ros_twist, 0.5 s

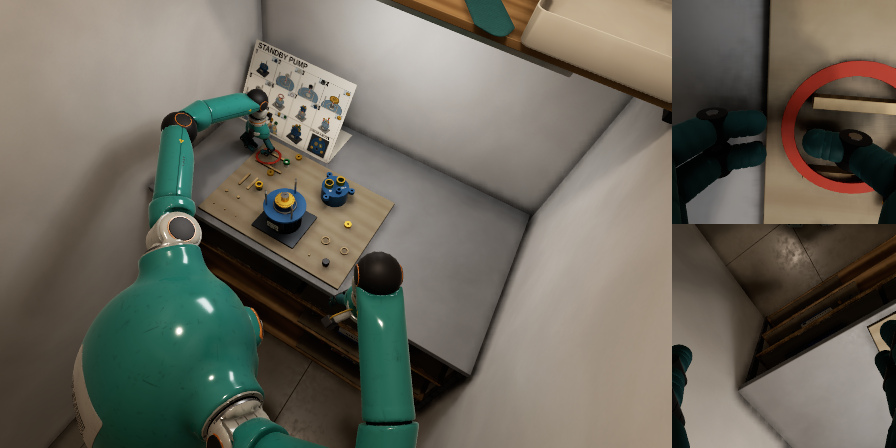R 325 -180 358, 0 0 -100, 0 100 0, 126, tips 0 -75 146, 12 74 147, -12 74 147. L 462 653 22, -2 4 -100, 51 -86 -4, 22, tips 0 20 129, 12 -19 131, -12 -19 131. Base. Camera 72 -377 1145, 36 45 -82, 87 -49 11

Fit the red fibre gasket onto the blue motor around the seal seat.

right_twist: {linear: {x: 0.000, y: 0.000, z: 0.000}, angular: {x: 0.00, y: 0.00, z: 0.00}}
right_gripper: {position: 0.126}
right_thumb: {thumb_x: 0.000, thumb_y: 0.000, thumb_z: 0.000}
right_index: {index_x: 0.000, index_y: 0.000, index_z: 0.000}
right_middle: {middle_x: 0.000, middle_y: 0.000, middle_z: 0.000}
left_twist: {linear: {x: -0.001, y: 0.000, z: 0.044}, angular: {x: 0.00, y: 0.00, z: 0.00}}
left_gripper: {position: 0.022}
left_thumb: {thumb_x: 0.000, thumb_y: 0.000, thumb_z: 0.000}
left_index: {index_x: 0.000, index_y: 0.000, index_z: 0.000}
left_middle: {middle_x: 0.000, middle_y: 0.000, middle_z: 0.000}
cmd_vel: {linear: {x: 0.000, y: 0.000}, angular: {z: 0.000}}
